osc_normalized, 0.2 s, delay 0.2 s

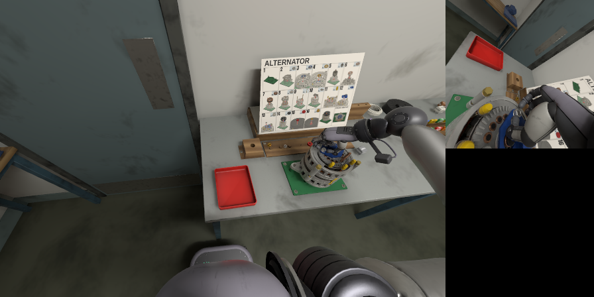R 400 -375 165, 0 0 -100, 60 80 0, 10, tips 14 24 90, 14 55 92, 6 37 60, -8 34 53. Base. Head -6 54. Camera 122 -10 613, 58 -6 -81, -10 -100 0

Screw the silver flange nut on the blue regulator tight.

[-0.001, 0.000, 0.000, -0.007, 0.001, 0.133, 0.90, 0.007, 0.025, 0.005, 0.008, -0.031, 0.001, 0.000, 0.000, 0.000, 0.000, 0.000, 0.000, 0.000, 0.000, 0.000, 0.000, 0.000]
